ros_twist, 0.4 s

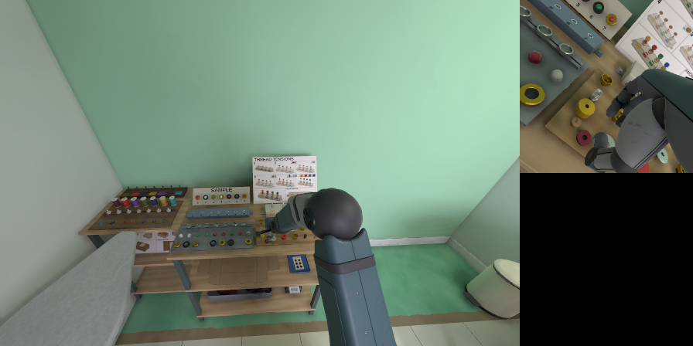R 599 188 53, -1 9 -100, 98 18 0, 15, tips 17 26 106, 17 68 108, 6 44 74. Camera 29 181 764, 85 7 -52, 8 -100 0

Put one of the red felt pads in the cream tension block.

twist: {linear: {x: 0.000, y: 0.005, z: -0.030}, angular: {x: 0.00, y: 0.00, z: 0.00}}
gripper: {position: 0.015}
thumb: {thumb_x: 0.000, thumb_y: 0.000, thumb_z: 0.000}
index: {index_x: 0.000, index_y: 0.000, index_z: 0.000}
middle: {middle_x: 0.000, middle_y: 0.000, middle_z: 0.000}
